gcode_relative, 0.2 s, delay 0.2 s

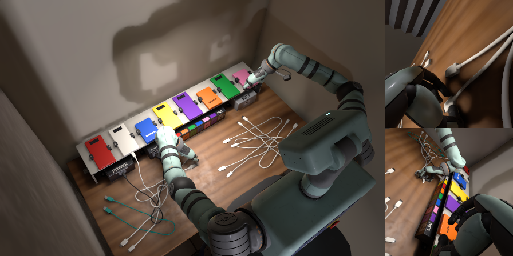R 498 -267 1043, 9 -2 -100, 26 97 1, 11, tips 14 22 90, 14 56 91, 5 37 63. L 474 57 799, 14 -27 -95, 88 48 -1, 9, tips 14 -25 90, 15 -55 91, 5 -37 62. Base. Camera -61 446 2074, 44 -32 -84, -56 -83 2

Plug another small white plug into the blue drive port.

T1 G91 G1 X0.0 Y0.0 Z0.0 A0.0 B0.0 C0.0 S11.4
T2 G91 G1 X0.0 Y0.0 Z0.0 A0.0 B0.0 C0.0 S3.6
T2 M100 (thumb) 0.0 -0.8 1.0
T2 M100 (index) 0.1 1.2 0.0
